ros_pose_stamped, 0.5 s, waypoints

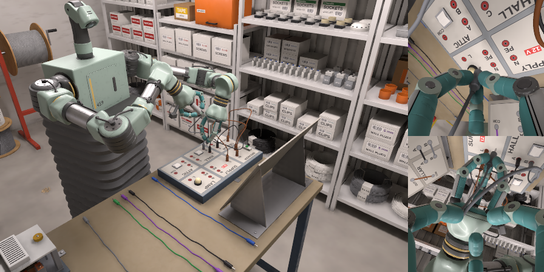R 477 124 306, 38 52 -77, -81 59 0, 31, tips 0 -25 134, 20 11 132, -20 11 132. L 497 147 182, -15 -39 -91, 29 86 -42, 7, tips 0 12 145, 11 -6 146, -10 -5 146. Base. Camera 1012 -833 841, -41 76 -50, 88 47 -1
right_pose: {position: {x: 0.4773, y: 0.1237, z: 0.3062}, orientation: {x: -0.426, y: 0.838, z: 0.155, w: 0.306}}
right_gripper: {position: 0.0306}
right_thumb: {thumb_x: 0.0000, thumb_y: -0.0247, thumb_z: 0.1335}
right_index: {index_x: 0.0195, index_y: 0.0114, index_z: 0.1322}
right_middle: {middle_x: -0.0197, middle_y: 0.0112, middle_z: 0.1322}
left_pose: {position: {x: 0.4971, y: 0.1467, z: 0.1823}, orientation: {x: -0.161, y: -0.963, z: 0.210, w: 0.044}}
left_gripper: {position: 0.0068}
left_thumb: {thumb_x: 0.0000, thumb_y: 0.0116, thumb_z: 0.1452}
left_index: {index_x: 0.0106, index_y: -0.0056, index_z: 0.1457}
left_middle: {middle_x: -0.0096, middle_y: -0.0047, middle_z: 0.1457}
base: {forward: 0.0000, left: 0.0000, turn_left: 0.000}

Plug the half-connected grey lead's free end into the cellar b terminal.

right_pose: {position: {x: 0.4734, y: 0.1177, z: 0.3138}, orientation: {x: -0.426, y: 0.838, z: 0.155, w: 0.306}}
right_gripper: {position: 0.0360}
right_thumb: {thumb_x: 0.0000, thumb_y: -0.0261, thumb_z: 0.1336}
right_index: {index_x: 0.0219, index_y: 0.0129, index_z: 0.1324}
right_middle: {middle_x: -0.0223, middle_y: 0.0126, middle_z: 0.1323}
left_pose: {position: {x: 0.4964, y: 0.1477, z: 0.1867}, orientation: {x: -0.152, y: -0.965, z: 0.211, w: 0.043}}
left_gripper: {position: 0.0089}
left_thumb: {thumb_x: 0.0000, thumb_y: -0.0054, thumb_z: 0.1353}
left_index: {index_x: -0.0131, index_y: 0.0080, index_z: 0.1291}
left_middle: {middle_x: 0.0138, middle_y: 0.0079, middle_z: 0.1283}
base: {forward: -0.0002, left: 0.0001, turn_left: 0.000}
